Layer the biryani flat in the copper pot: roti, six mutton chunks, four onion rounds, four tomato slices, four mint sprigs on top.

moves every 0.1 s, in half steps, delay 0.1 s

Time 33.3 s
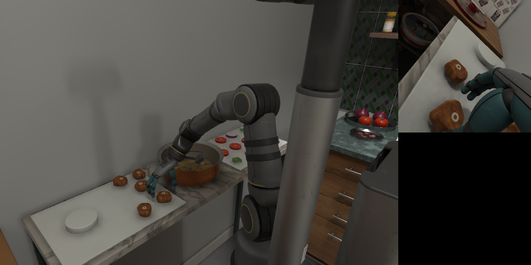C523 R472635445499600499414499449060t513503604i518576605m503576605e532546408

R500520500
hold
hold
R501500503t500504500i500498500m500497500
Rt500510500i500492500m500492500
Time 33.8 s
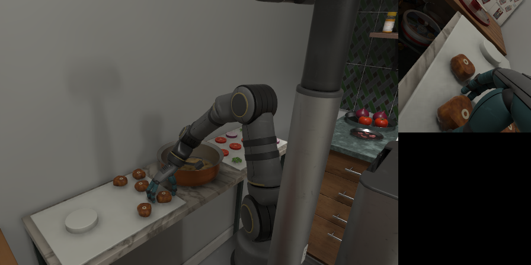C523 R472639445499600499414499449060t513503604i518576605m503576605e532547410

Rt500513500i500488500m500488500
Rt500512500i500489500m500488500
Rt500499500i499500500m500494500
Rt500504500i500499500m500501500
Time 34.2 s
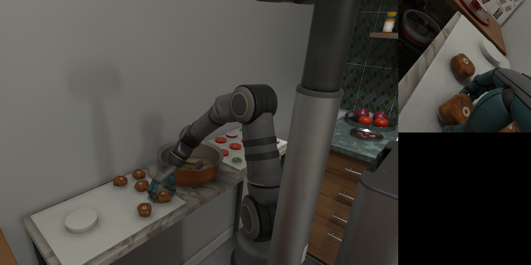C523 R473639445499600499414499449046t513510604i518569606m503568605e532547411

Rt500506499
Rt500508499i500497499m500501499
Rm500498499
Ri500495500
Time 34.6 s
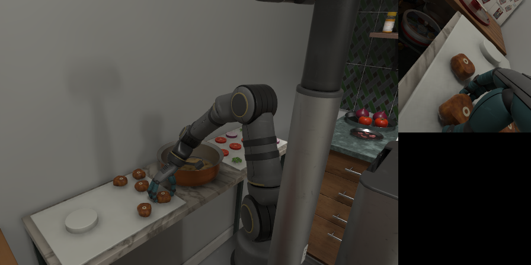C523 R473639445499600499414499449045t513511604i518570606m503569606e532547411

hold
hold
R499486502
R502470505
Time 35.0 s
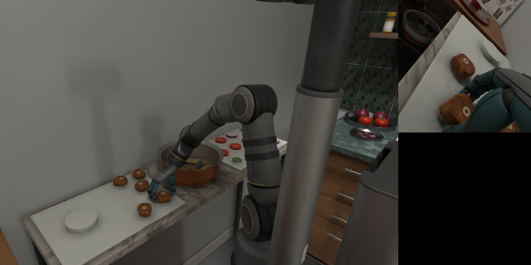C523 R473639445499600499414499449045t513511604i518569606m503568605e532547411

R510446517500506500500
R521426531500514500500
R530410546500522500500
R536406556500526500500
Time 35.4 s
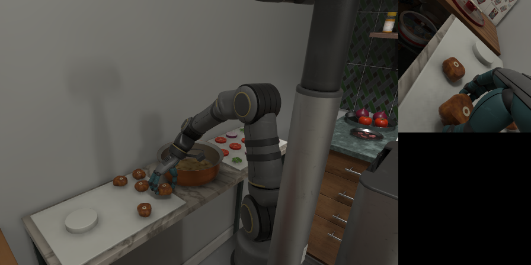C523 R474632447499600499413499451045t513511604i518569606m503568605e533545407

R543416570500528500500
R550432579500528500500
R557460589500528500500
R562488596500528500500
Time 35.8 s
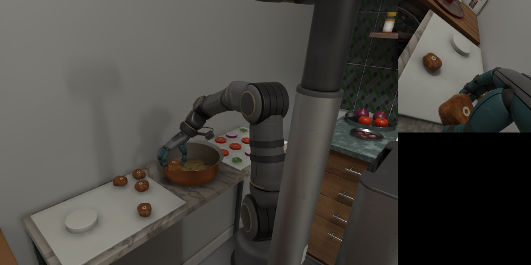C523 R482615460499600500405499468045t513511604i518569606m503568605e536544404

R564508601500528500500
R564514601500526500500
R560516597500526500500
R557514589500524500500
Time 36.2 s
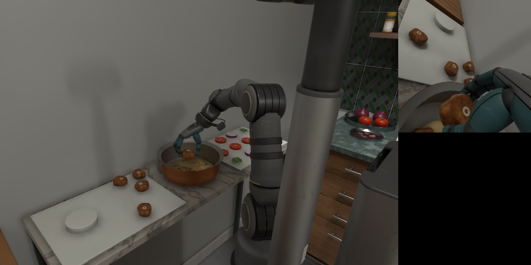C523 R493614478499600500401499485045t513511604i518569606m503568605e537547412

R542510567500518500500
R530506546501512498500t501506500i499496500m501498500
R514502524
R505500509502504501500
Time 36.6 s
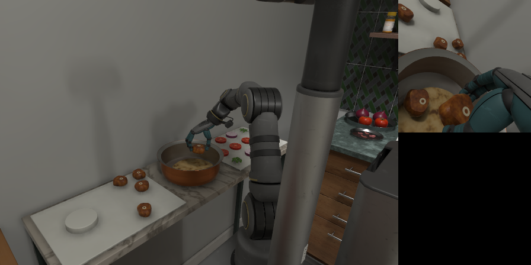C523 R502616491499600499400499497045t513511604i518569606m503568605e539551420

R501500503502502501500
R500500500
hold
R498502499
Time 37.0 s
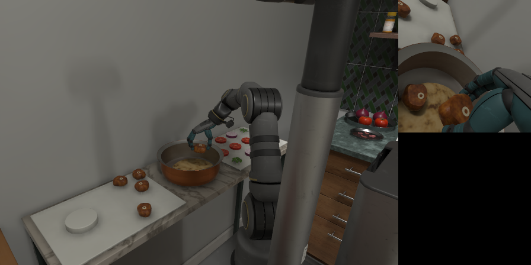C523 R503616492499600500400499499045t513511605i518569606m504568605e539551420

R500512500
R500528500
R500556500
R500580500
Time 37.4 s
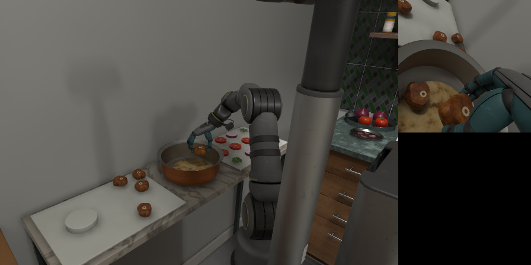C523 R503620492499600500400499499045t513511605i518569606m504568605e539551421

R500586500
R500576500
R500556500
R500538500t501504500i500497500
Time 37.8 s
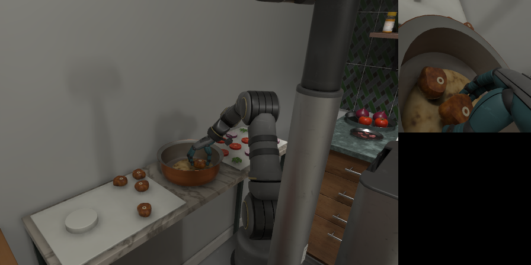C523 R503635492499600500400499499045t513511605i518569606m504568605e539554425

R500520500t500501500i500499500m500499500
Rt500499500i500501500m500501500
Rt500499500i500502500m500502500
Rt500498500i500502500m500503500
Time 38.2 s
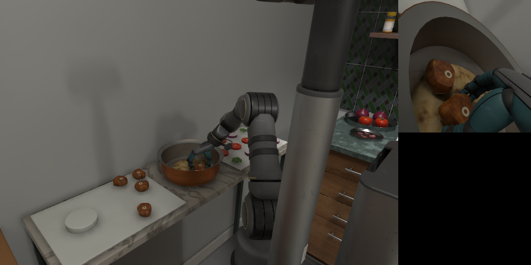C523 R503638492499600500400499499047t513510605i518570606m504569605e539556427

Rt500498500i500503500m500503500
Rt500497500m500503500
Ri500501500
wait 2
R498486499
R494470495500498500500t499496500i500503500m500503500
R482448477500494500500m500504500
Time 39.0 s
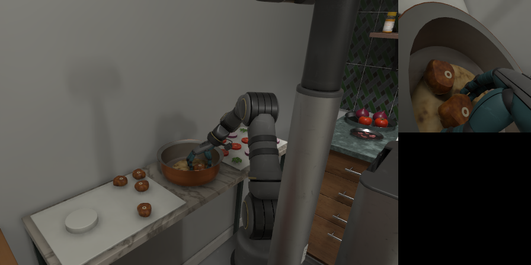C523 R503638492499600500400499499053t513507605i518573606m504572605e539555427

R467434452500486500500
R454428431500480500500
R446428419498478499500t500499500
R439438411498478499500
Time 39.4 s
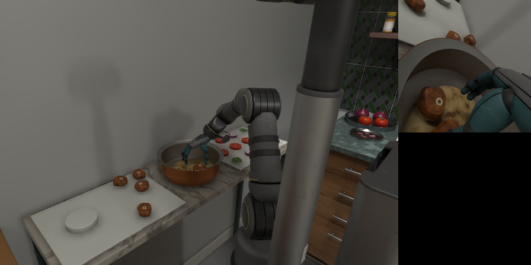C523 R498627485499600501400499492060t512503605i518575606m504576605e538550419

R437448406498478499500
R432468402500476500500
R431484399499476502500
R429496398499476502500
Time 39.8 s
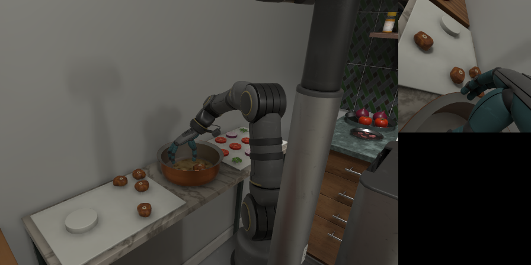C523 R486617468499600500403499478061t512502605i518575606m504576605e536545407

R429500398498476499500
R430502396498476499500
R430502396500476500500
R433502400499478502500
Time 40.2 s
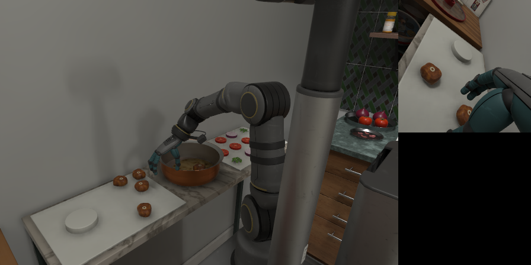C523 R473617449499600500407499463061t512502605i518575606m504576605e535543399

R438502409499480502500
R452502430497484501500
R466500454498488499500
R484500477
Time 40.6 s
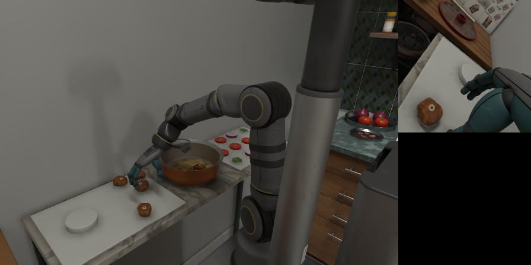C523 R462617432499600500413499451061t512502605i518575606m504576605e534542395

R493500490500498500500
hold
hold
hold
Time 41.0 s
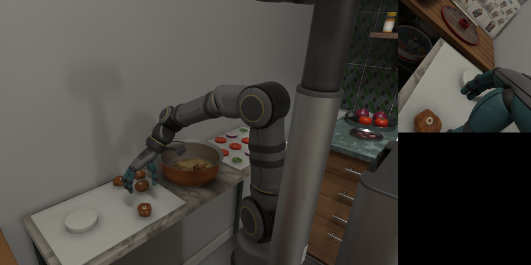C523 R459617428499600500414499449061t512502605i518575606m504576605e534542395

hold
hold
R501500503
R500500504
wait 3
R502512501t500502500m500497500
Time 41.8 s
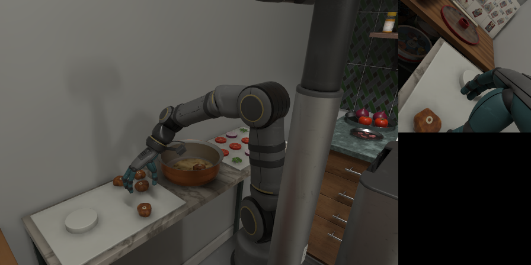C523 R459618429499600499414499449061t512502605i518575606m504576605e534542395

R500528500i500501500m500499500
R499558502t500505500i500499500m500498500
R499580502t500502500i500498500m500498500
R499584502
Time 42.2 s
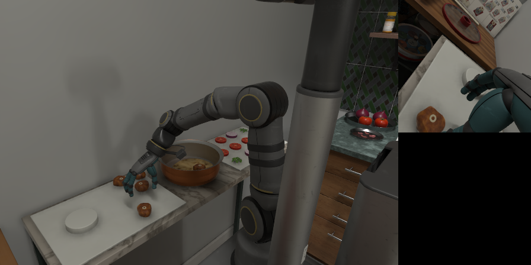C523 R459622429499600499414499449058t513504605i518576606m504575605e533543397

R500574500t500501500i500501500m500499500
R500554500t500506500i500499500m500498500
R502538501t500499500i500502500m500499500
R500520500t500503500i500498500m500498500
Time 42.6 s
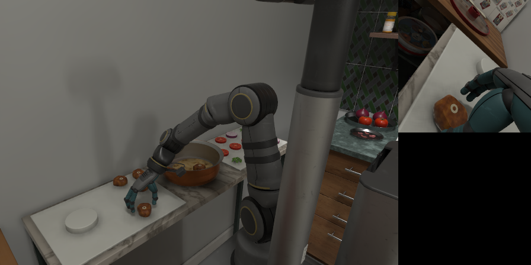C523 R459636429499600499414499449054t513507605i518575606m504573605e529545404

Rt500497500m500501500
hold
Rt500501500i500500499m500497500
Rt500508500i500495500m500491500
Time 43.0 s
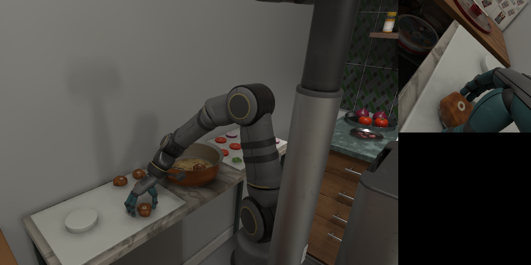C523 R459639428499600499414499449054t513506605i518573606m504573605e529545405

Rt500511500i500490500m500488500
Rt500511500i500488500m500488500
Rt500510500i500489500m500494500
Rt500502499i500500499m500499499
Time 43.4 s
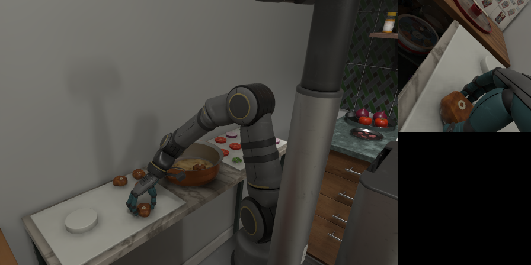C523 R459639428499600499414499449038t513513605i518565606m504563606e529545405

R501500503t500505499i500499499m500499499
hold
Rt500507499i500496500m500496499
hold
